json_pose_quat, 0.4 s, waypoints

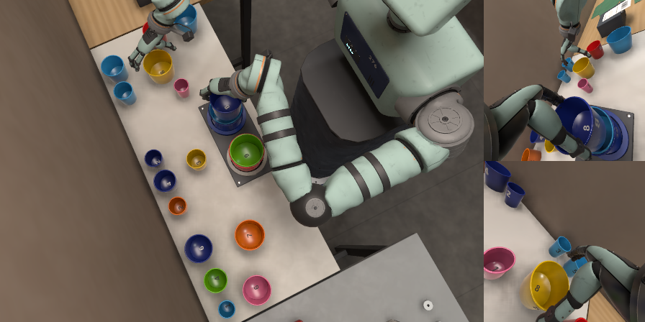R 551 -318 94, 0 1 -100, 100 6 0, 81, tips 12 -20 97, 18 99 98, 4 100 99. L 436 -98 165, 0 0 -100, -82 57 0, 80, tips 13 13 102, 17 -81 107, 3 -78 106. Base. Camera 546 258 1050, -9 -20 -98, -90 44 -1
{"right": {"position": [0.551, -0.318, 0.094], "rotation": [0.004, -0.685, -0.728, -0.001], "gripper": 0.081, "thumb": [0.012, -0.020, 0.097], "index": [0.018, 0.099, 0.098], "middle": [0.004, 0.100, 0.099]}, "left": {"position": [0.436, -0.098, 0.165], "rotation": [0.000, 0.465, -0.885, 0.001], "gripper": 0.080, "thumb": [0.013, 0.013, 0.102], "index": [0.017, -0.081, 0.107], "middle": [0.003, -0.078, 0.106]}, "base": [0.000, 0.000, 0.000]}

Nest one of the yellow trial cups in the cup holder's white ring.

{"right": {"position": [0.552, -0.319, 0.091], "rotation": [0.001, -0.689, -0.724, -0.002], "thumb": [0.013, -0.021, 0.097], "middle": [0.004, 0.101, 0.098]}, "left": {"position": [0.436, -0.098, 0.166], "gripper": 0.064, "thumb": [0.012, 0.004, 0.105], "index": [0.017, -0.079, 0.107], "middle": [0.003, -0.073, 0.105]}}
